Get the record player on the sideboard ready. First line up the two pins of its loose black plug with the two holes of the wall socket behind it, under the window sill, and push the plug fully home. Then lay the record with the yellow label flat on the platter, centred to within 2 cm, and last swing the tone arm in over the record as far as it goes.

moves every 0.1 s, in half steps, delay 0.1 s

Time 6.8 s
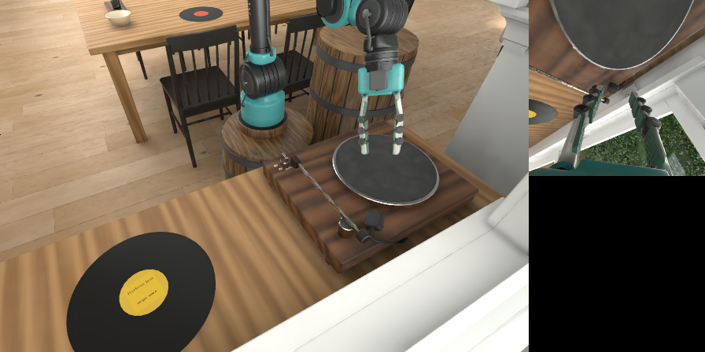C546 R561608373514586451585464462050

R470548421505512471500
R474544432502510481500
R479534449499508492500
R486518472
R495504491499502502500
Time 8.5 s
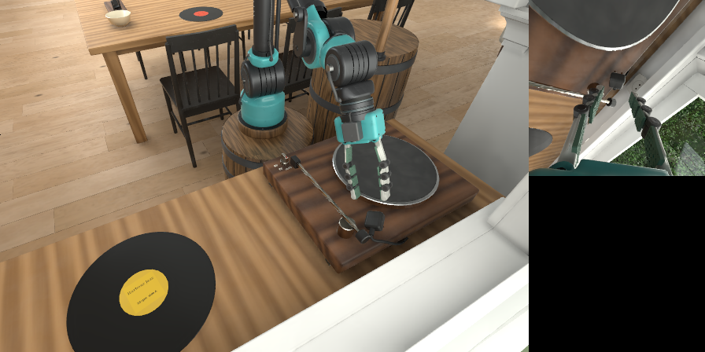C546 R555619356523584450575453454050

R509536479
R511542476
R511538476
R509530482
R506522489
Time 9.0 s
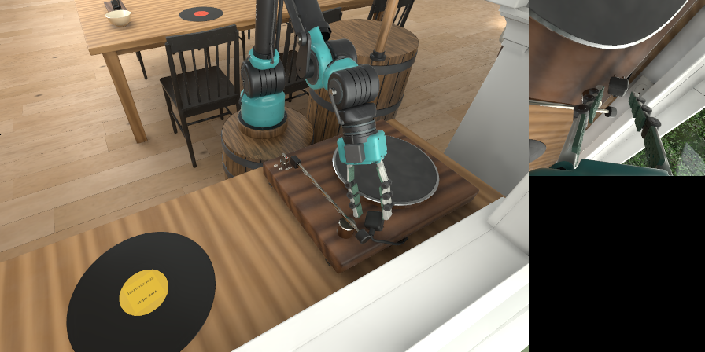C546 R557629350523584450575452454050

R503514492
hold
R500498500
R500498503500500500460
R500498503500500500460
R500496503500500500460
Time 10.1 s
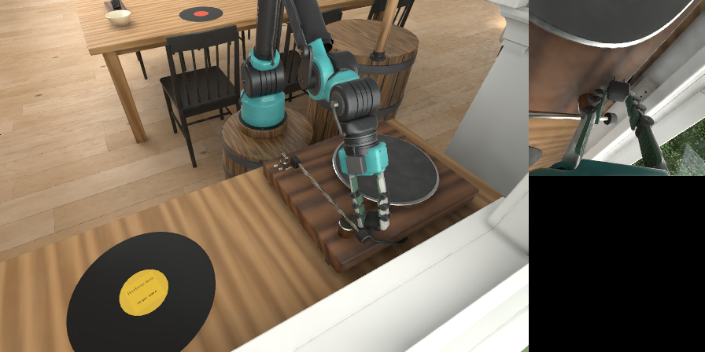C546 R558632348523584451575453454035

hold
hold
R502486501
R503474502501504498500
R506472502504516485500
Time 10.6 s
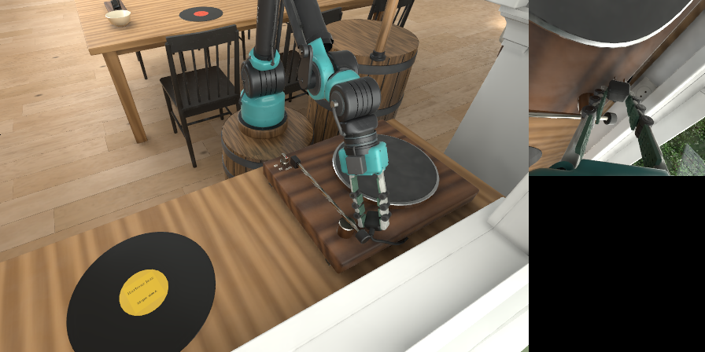C546 R558631348523584451575453454034

R506476499508532473500
R504482498510540465500
R505486496511544463500
R504490495512546461500
R504492495512548459500
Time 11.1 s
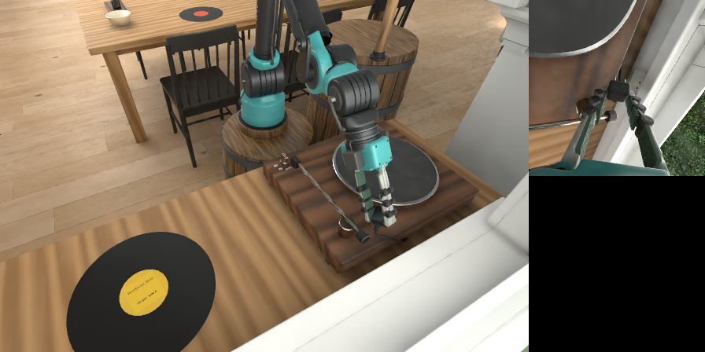C546 R560627347530581451542442430034

R504494495512548459500
R505494494512548459500
R506496495513550457500
R505496496513550457500
R506494495513550457500
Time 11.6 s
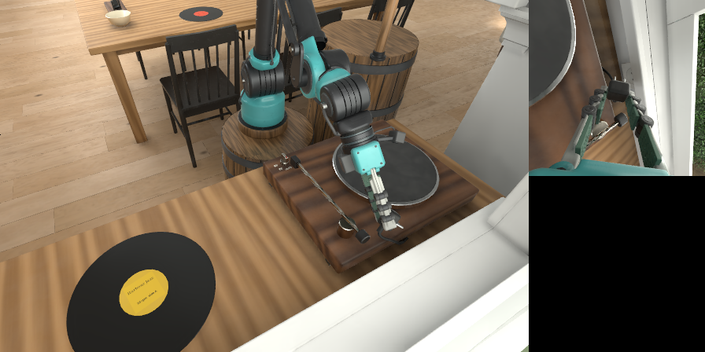C546 R562626346537576446489445417034

R506496495513548457500
R506496495513548457500
R506496495513550457500
R506496495514550455500
R505496494513548457500
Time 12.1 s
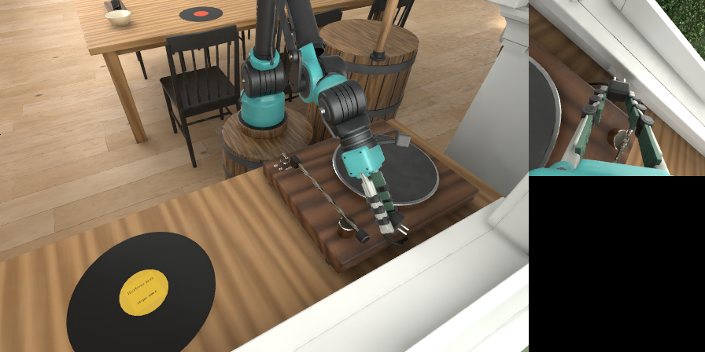C546 R564626344538567437431475432034

R504496495511540463500
R504496498508530473500
R503496500504518485500
hold
hold
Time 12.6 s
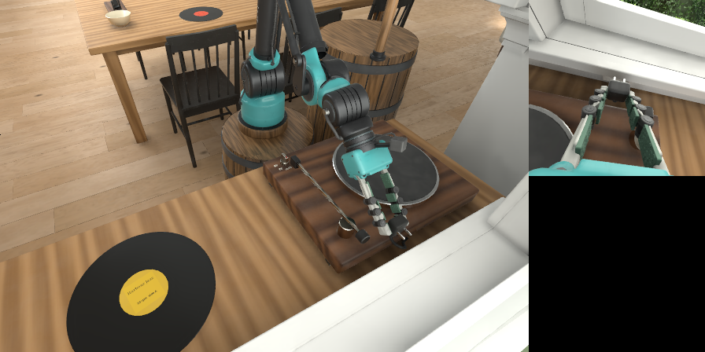C546 R565626342536563431412500453034

R499496502498500499500
hold
hold
R504512498
R507528490
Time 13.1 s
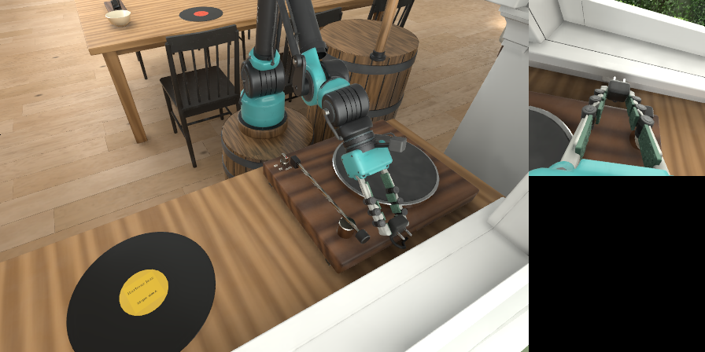C546 R564626342536563431412500453034

R512542484
R515550481
R514550478
R515542477498500499500
R515526477
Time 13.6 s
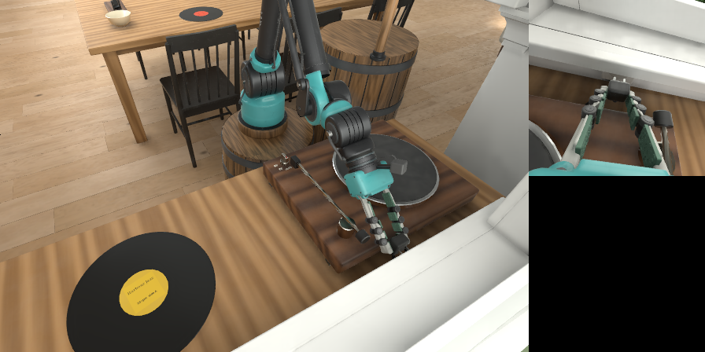C546 R568639337536562430411500453034

R513514477
R510504480
R511500483
R509498485
R508496486
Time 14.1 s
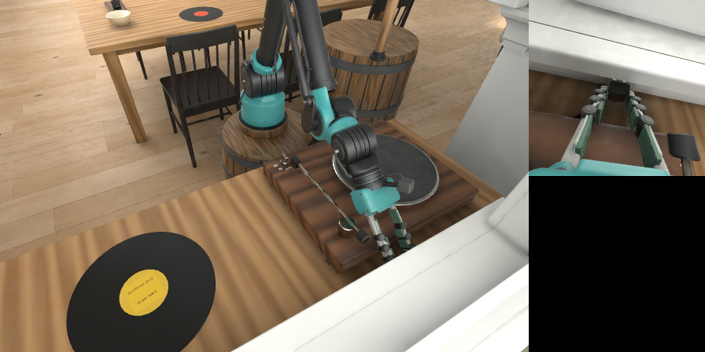C546 R571643331537562431412500453034

R507496488
R507500488
R506500492
hold
hold
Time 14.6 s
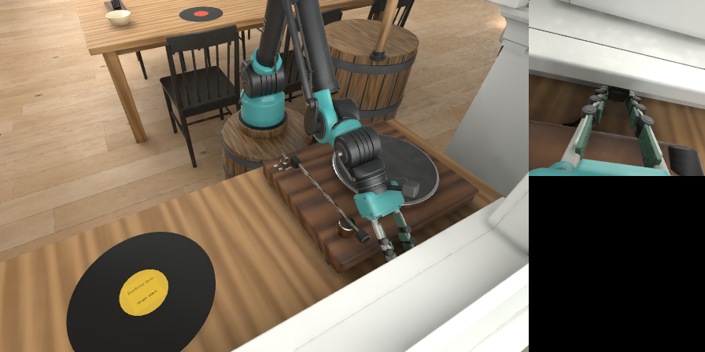C546 R572642329537562431411500453034

R508500486
R513502477
R515504474496500499500
R516506472
R520510465494502498500
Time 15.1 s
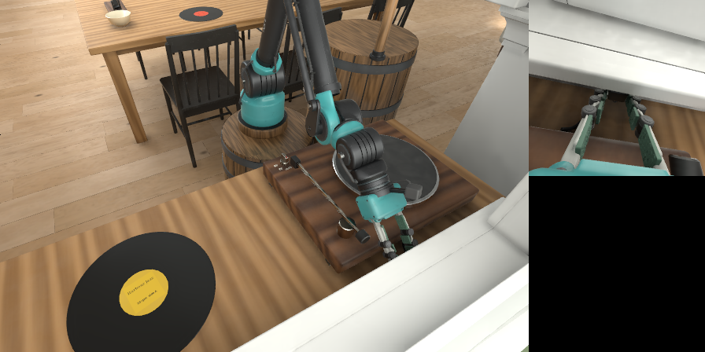C546 R573642327537562431412500453034

R523512460492502497500
R523512460
hold
hold
hold
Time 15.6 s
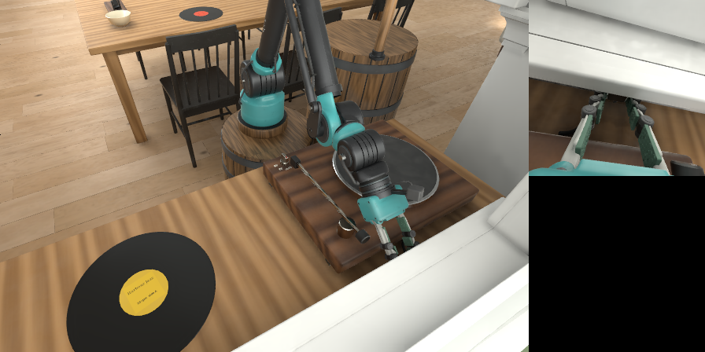C546 R573642326537561430412499453034

R513508480497500498500
R507502490501500498500
R503500500
R499498504500500500500
R499498504
hold
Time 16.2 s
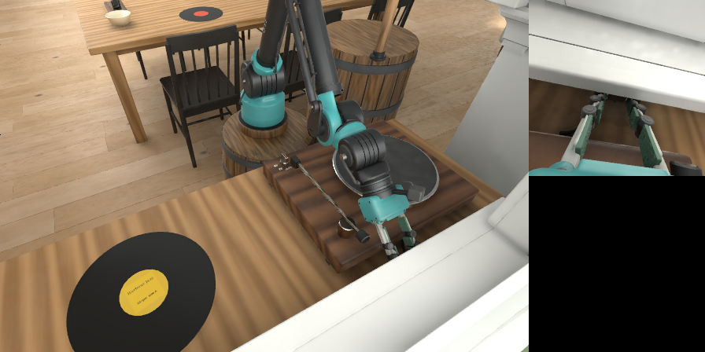C546 R573642326536562431411500454034

R498498506
hold
R498498506500500500515
R499498504
hold
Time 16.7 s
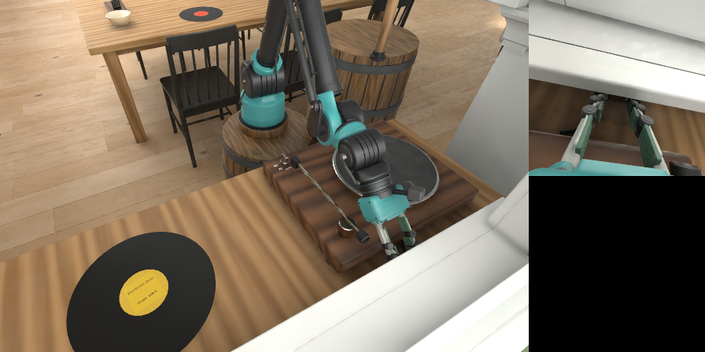C546 R573642327537563431412500453037

R499498504
hold
hold
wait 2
R493490515
R486478527
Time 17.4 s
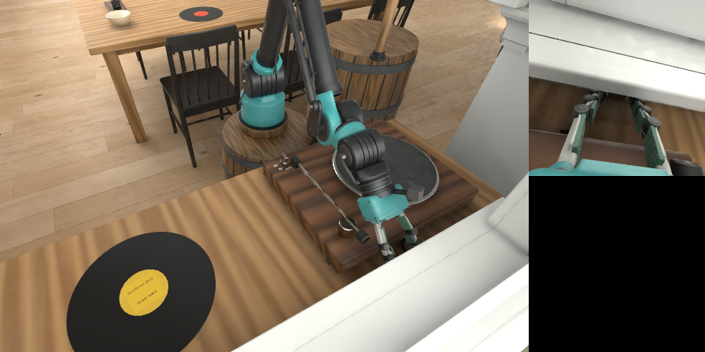C546 R573642327536562431411500453050

R478458541
R475442546
R472424549
R467414546500500500460
R454416540498500499460
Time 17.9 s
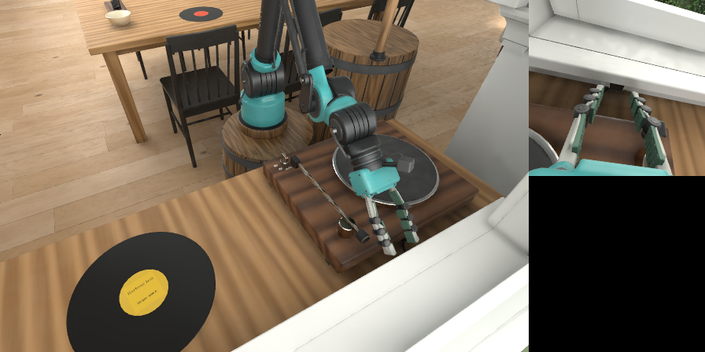C546 R567628338536563431411500453050

R437426530498500499460
R419446513
R404468500
R397484489497500500460
R397492486497502500466
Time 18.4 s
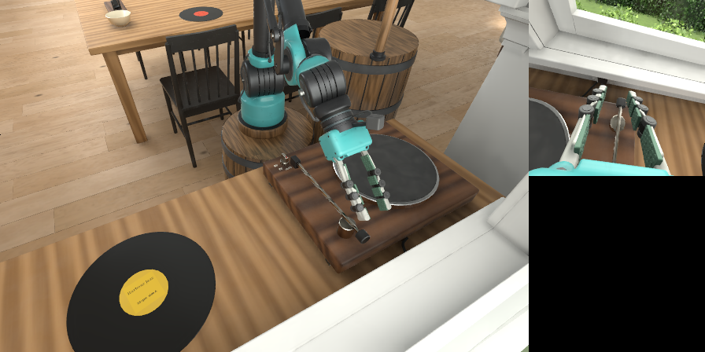C546 R546614343537562431412500453028

R395496485
R395500485
R396504488
R396508491
R396512494
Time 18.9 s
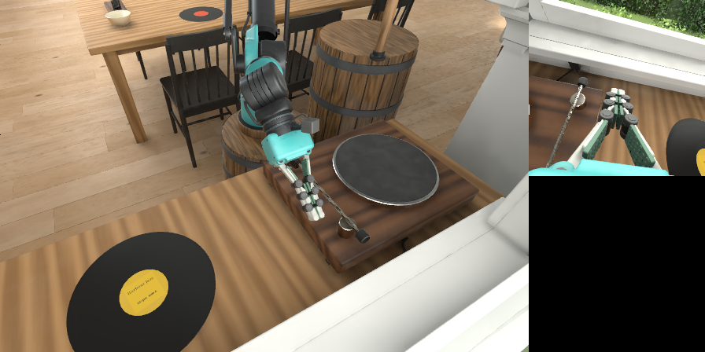C546 R518614339537561430411500453000

R396514494
R398516495
R398520498
R398522498
R398522498
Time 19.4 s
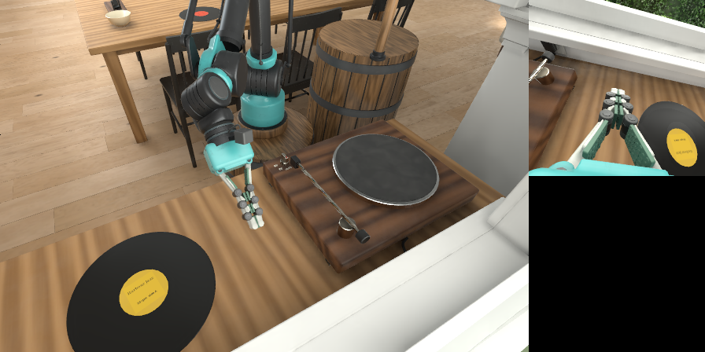C546 R489619337537561430411500453000

R398522498
R397522499
R397520499
R398520498
R398522498
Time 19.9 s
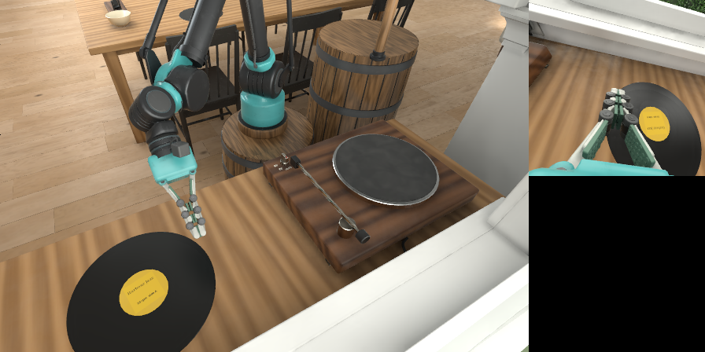C546 R461626337537561430411500454000

R398522498
R400522499
R406526498
R424540497500500500500
R447552497
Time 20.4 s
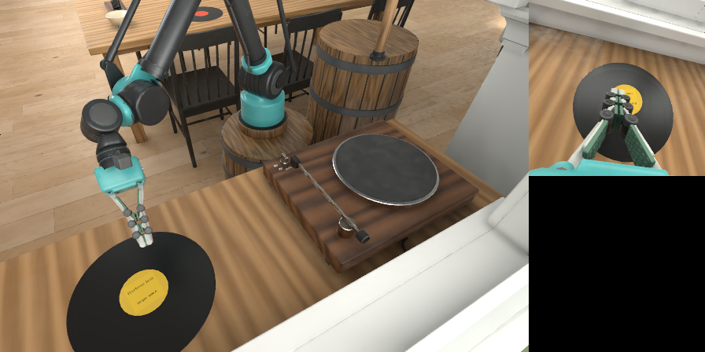C546 R435633336537561430411500454000

R471552495
R488542496
R497522500
R500504503
hold
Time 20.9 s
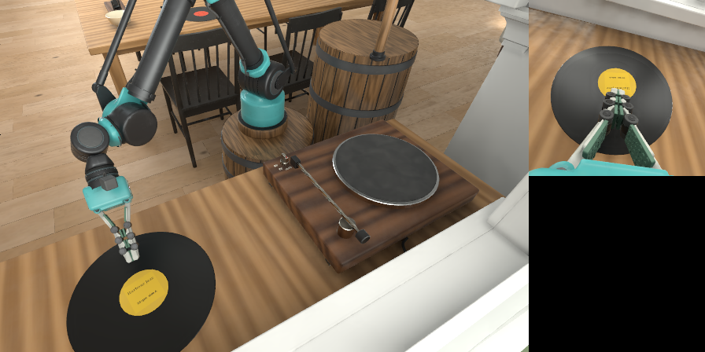C546 R429644335537561430411500454000

hold
hold
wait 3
R501518498
R500538497
R498538499
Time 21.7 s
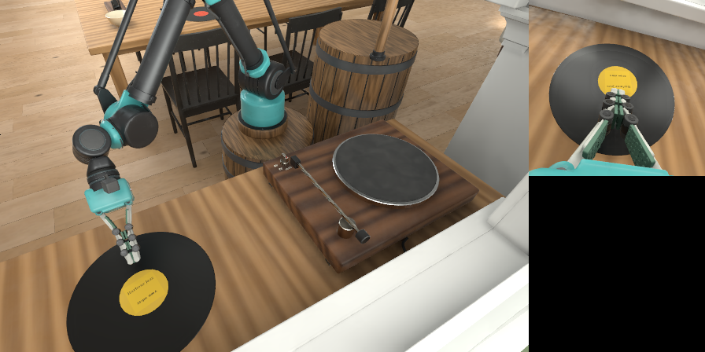C546 R429649334537561430411500454000

R499526504
R497512510
R491502521
R480502540
R470502555
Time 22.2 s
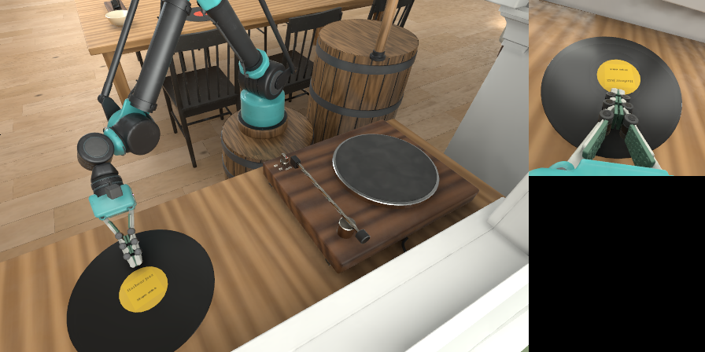C546 R427652337537561430411500454000

R467502566
R465502569
R464502570
R466502567
R471502558
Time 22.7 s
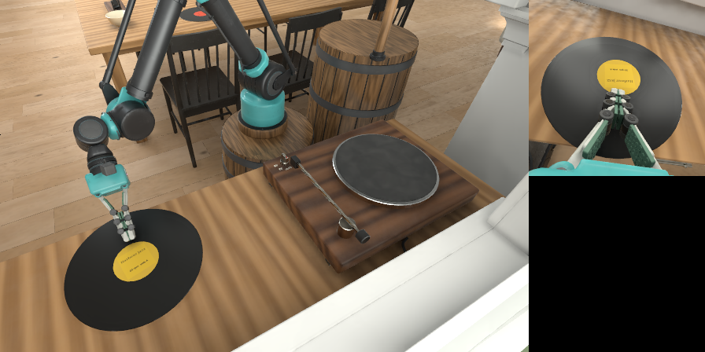C546 R418652354537560429411500454000

R477502546
R486502527
hold
hold
hold
R498486503
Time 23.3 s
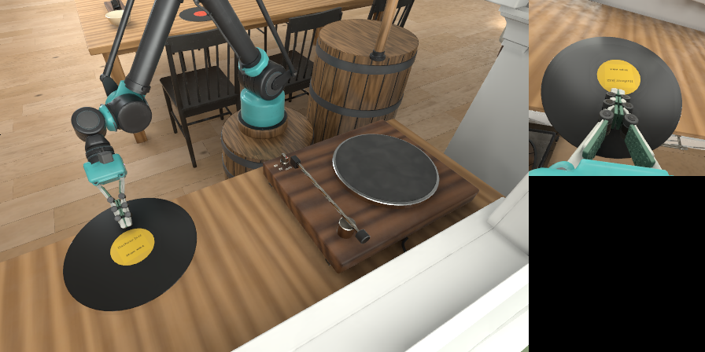C546 R414652362537561430411500454000

R494470508504500498528
R482464517510504477500
R468468526515508454500
R457478530518510441500
R456486531520510435500
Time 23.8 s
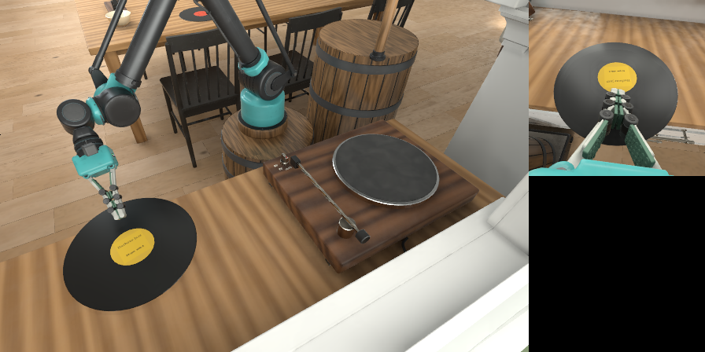C546 R409646366548557433412524458001

R456490531522512431500
R453490532522512431500
R453488532521510433500
R454490530521510433500
R454492530522512431500
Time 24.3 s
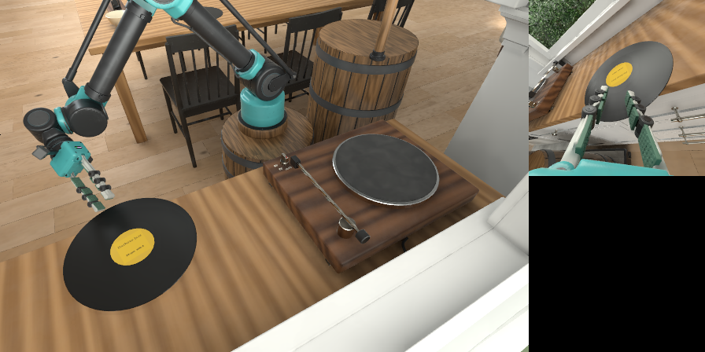C546 R396643374569533436442578477034

R456498527523512434500
R467518520519508442500
R481540511515508451500
R495556504512506461500
R505558496508504473500
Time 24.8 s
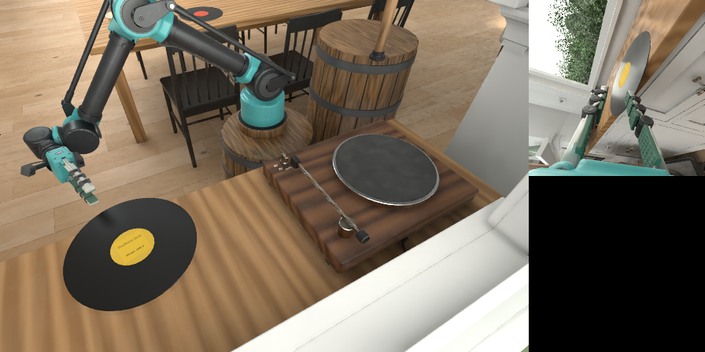C546 R387649380574505433490599497034

R513540490505502486500
R515518487
R512504491500500500500
hold
hold
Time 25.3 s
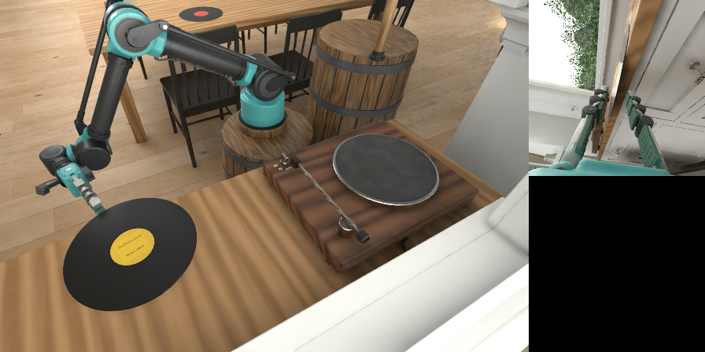C546 R390657377573500432500600500034

R512496491
R522498481
R527498478
R523498480
R514496488
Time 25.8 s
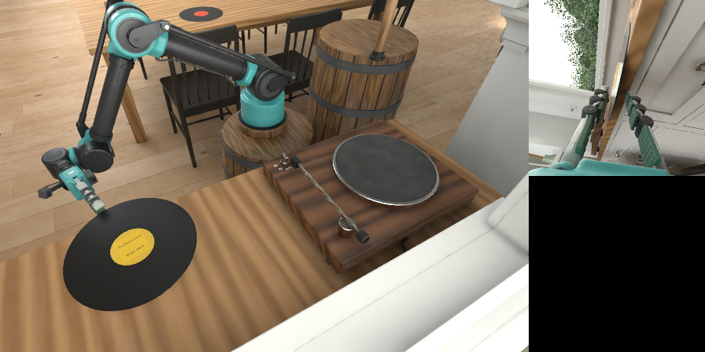C546 R394657374573500432500600500034

hold
hold
R502498501500500500466
hold
hold
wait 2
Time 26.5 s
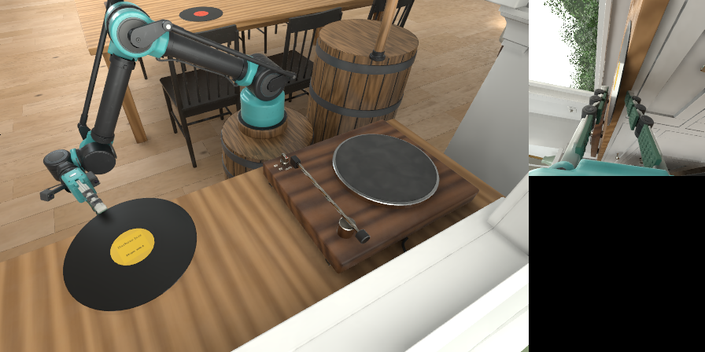C546 R395657372573500432500600500031

hold
hold
hold
hold
hold
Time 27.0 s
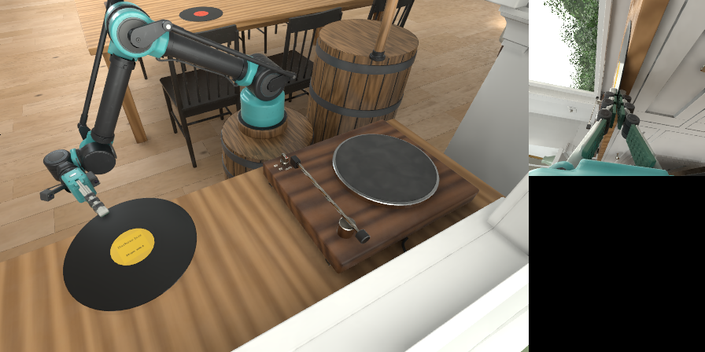C546 R395657372573500432500600500002

hold
hold
R502482501
R503466500
R510448500
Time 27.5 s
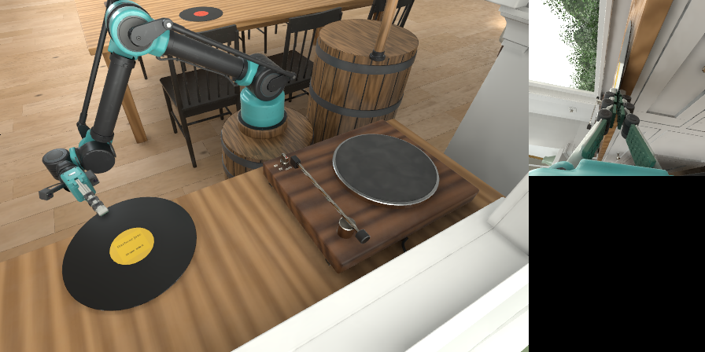C546 R395654372573501432499600500001

R523438500
R547434498498496499500
R569434495500492497500
R582434492500492497500
R586436493498492499500
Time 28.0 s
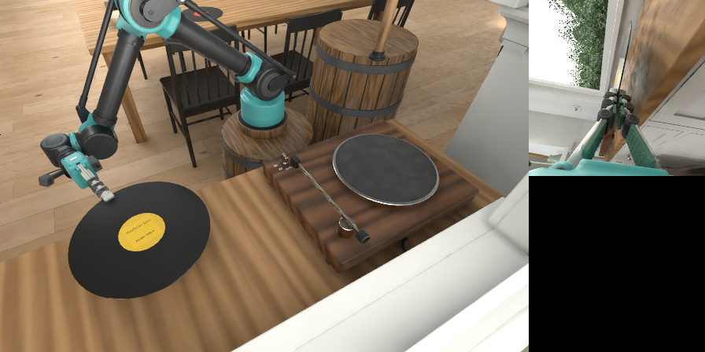C546 R406639371575501434500600501001

R588438497498492499500
R591440499497492498500
R594446506497492498500
R594452512498492499500
R595458520498492499500
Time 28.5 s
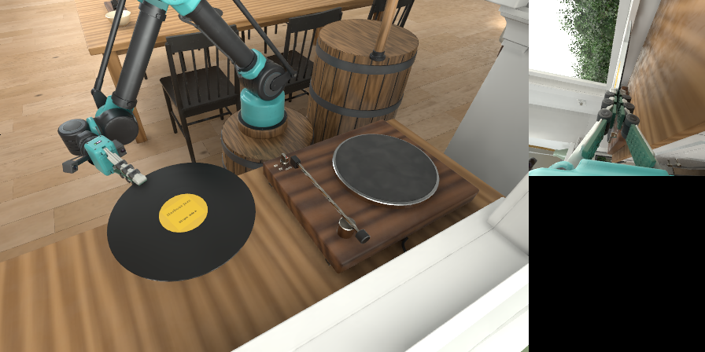C546 R433623371580501440499600501001

R598466527498492499500
R598474533498492499500
R596478539498492499500
R594482542498492499500
R595484543498494499500
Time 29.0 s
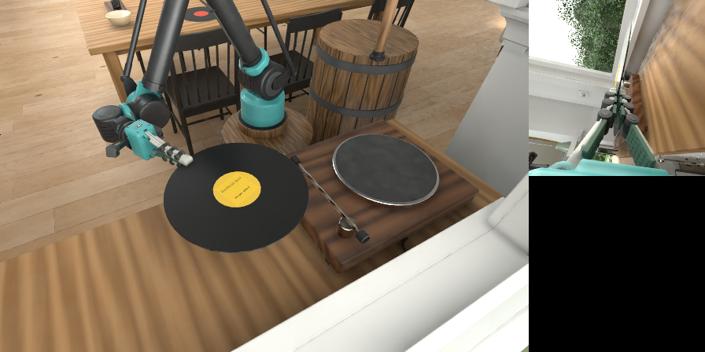C546 R459617380584501446499600500001

R595486543500494497500
R597486544501492498500
R595486543500492500500
R595484543498492499500
R594484545498494499500
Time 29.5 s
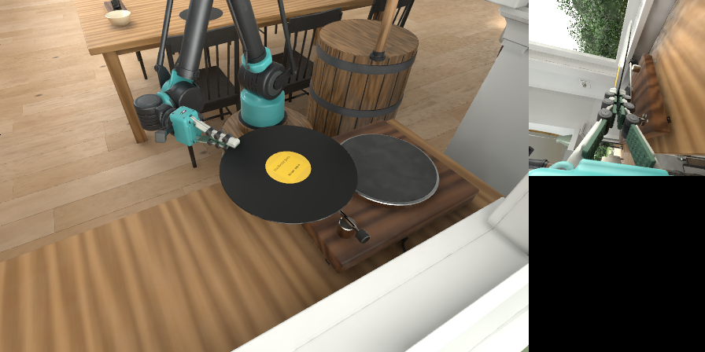C546 R486613392587501451500600501001

R596486546498494499500
R595488543498494499500
R594490539500492500500
R593494536500492500500
R591498532502494501500
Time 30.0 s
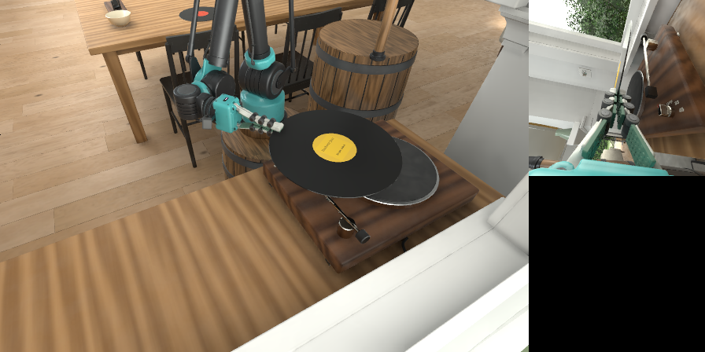C546 R512611402590501457499600501001

R589506528500494503500
R587510524502494504500
R584514519502494504500
R581518517502496507500
R569516512502496507500
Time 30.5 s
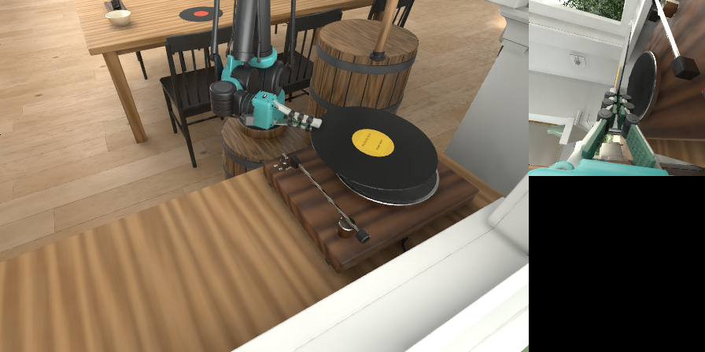C546 R535615408592507461494600503001

R553510510
R528506504
R509500502500498500500
hold
hold
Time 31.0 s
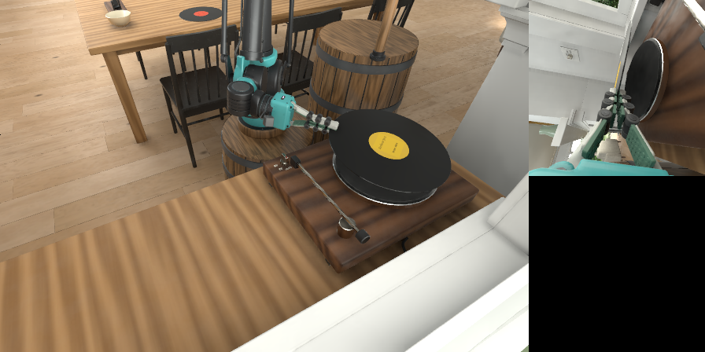C546 R542617410592509463491600504001

hold
R500498500
R502504501500500500500
R504516501502500504500
R506524502504502508500
R506526502503500510500
